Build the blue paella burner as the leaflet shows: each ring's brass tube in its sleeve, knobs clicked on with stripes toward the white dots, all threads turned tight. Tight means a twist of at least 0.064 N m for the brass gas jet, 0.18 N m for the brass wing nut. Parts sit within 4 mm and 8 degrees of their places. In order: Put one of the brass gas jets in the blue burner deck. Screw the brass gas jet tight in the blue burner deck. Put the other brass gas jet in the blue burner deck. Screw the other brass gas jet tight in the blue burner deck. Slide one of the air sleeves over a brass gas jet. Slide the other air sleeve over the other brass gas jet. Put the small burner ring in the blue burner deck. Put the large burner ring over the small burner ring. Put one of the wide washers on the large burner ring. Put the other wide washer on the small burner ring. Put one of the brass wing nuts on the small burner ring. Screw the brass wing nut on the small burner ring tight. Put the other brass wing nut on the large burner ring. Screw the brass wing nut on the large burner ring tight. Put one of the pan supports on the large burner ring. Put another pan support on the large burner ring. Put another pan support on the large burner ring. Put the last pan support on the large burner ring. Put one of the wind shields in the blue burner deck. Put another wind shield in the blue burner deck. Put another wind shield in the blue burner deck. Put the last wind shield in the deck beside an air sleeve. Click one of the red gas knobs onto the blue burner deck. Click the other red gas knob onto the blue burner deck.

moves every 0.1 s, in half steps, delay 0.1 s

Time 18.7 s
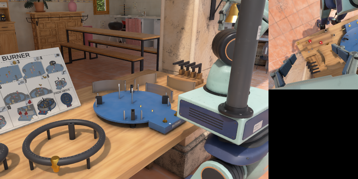C520 R611530530500600500422500438138e625458443

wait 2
R498496499500502500500
R495492497502504499500
R491486496504506499500e483488484
R488482495506508498500e474484481
R483480492506512498500e466482477
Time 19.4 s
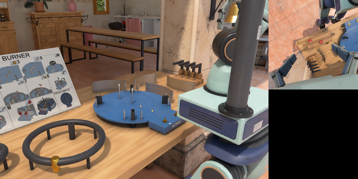C520 R610527530501600502420502441138e624456442

R479478492506514498500e462480476
R475478493506516498500e453478476
R471484494506516498500e446476478
R467490493504518499500e439476483
R463496496504520499500e435478490
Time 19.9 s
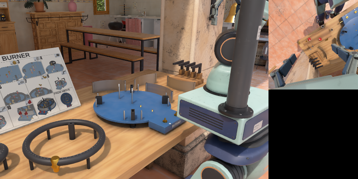C520 R603522528503600508412507453138e612451435

R462506499501522498500e430480497
R461518501498524499500e427480507
R461528503496524501500e428484517
R464540504494522502500e430488525
R465550508496514499500e439492533
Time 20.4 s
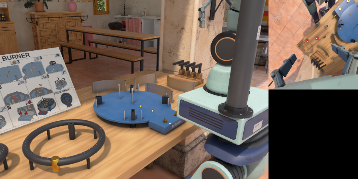C520 R593526528506600507404507473138e593445435

R467558516497496497500e447494534
R471564521499480496500e457498538
R473568521499474498500
R473572516498474499500
R477572513498476501500
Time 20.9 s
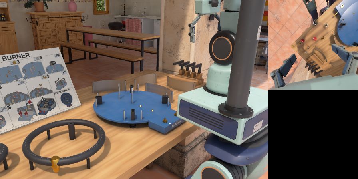C520 R584546533508600504409509461138e577444448

R479572508497478503500e489506541
R482568503497480505500e499506540
R484568501495480506500e504508541
R480564497495482506500e504508536
R482550497498486507500e506506527
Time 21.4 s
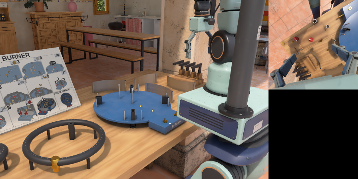C520 R579564534505600501417504444138e575446459

R488540495500490506500e507504523
R491532496500492506500e506504519
R491524496499492504500e504504515
R493516498e505504509
R498508499501498502500
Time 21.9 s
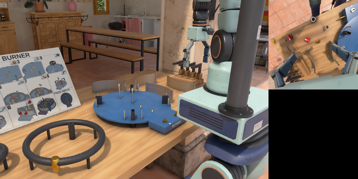C520 R576572533501600500422500438138e577447464

hold
hold
R519510507500490500460
R544522514500478500460
R574536524500458500460
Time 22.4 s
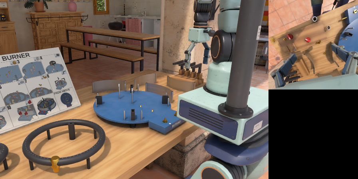C520 R580575534500600500427500431128e578448467

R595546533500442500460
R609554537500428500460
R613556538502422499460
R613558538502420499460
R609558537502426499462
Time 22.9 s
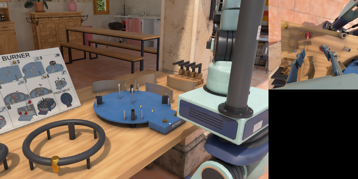C520 R609589544500600499485499401057e593458484

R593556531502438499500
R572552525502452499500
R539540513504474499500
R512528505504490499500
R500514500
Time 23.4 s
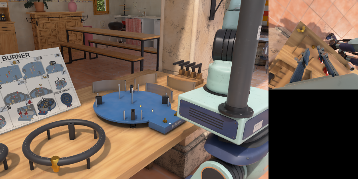C520 R625601549500600500521500402033e605467492

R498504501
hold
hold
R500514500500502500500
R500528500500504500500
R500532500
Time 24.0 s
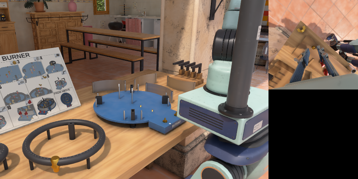C520 R625604549500600500521500402033e606469494

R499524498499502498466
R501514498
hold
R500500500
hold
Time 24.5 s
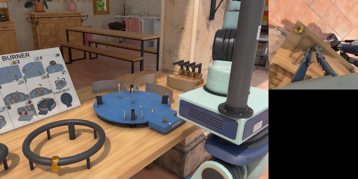C520 R625609549501600500519500402014e606471496

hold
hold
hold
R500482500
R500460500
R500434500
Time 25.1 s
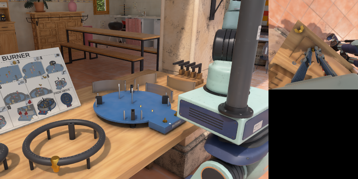C520 R625606549501600500519500402014e605468494

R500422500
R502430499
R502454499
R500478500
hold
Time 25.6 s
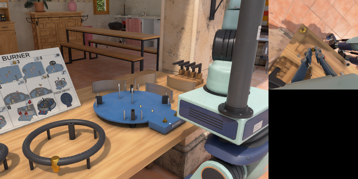C520 R625590549501600500519500402014e602462486

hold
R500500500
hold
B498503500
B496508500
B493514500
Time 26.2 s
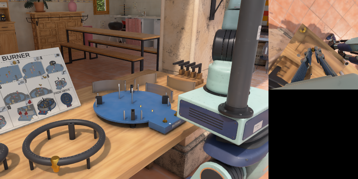C520 R625590548501600500519500402014e602462486

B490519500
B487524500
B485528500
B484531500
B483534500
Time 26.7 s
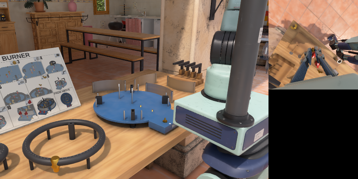C520 R618589534501600500519500402014e596462471

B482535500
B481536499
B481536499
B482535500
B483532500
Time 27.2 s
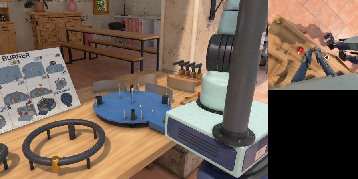C520 R611589516501600500519500402014e589462455

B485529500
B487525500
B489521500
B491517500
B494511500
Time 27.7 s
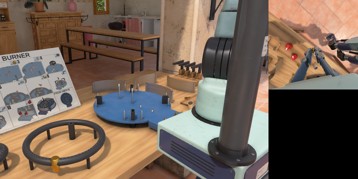C520 R604589500501600500519500402014e581462437

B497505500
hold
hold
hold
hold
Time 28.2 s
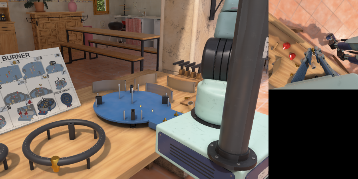C520 R603589499501600500519500402014e581462436

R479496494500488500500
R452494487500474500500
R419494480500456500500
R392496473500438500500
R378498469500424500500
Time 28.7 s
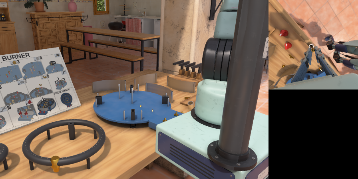C520 R587589495501600501549500413014e575457432

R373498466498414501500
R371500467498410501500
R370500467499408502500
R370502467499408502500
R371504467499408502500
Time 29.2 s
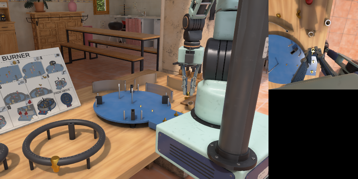C520 R552588485501600501598499479014e566453428

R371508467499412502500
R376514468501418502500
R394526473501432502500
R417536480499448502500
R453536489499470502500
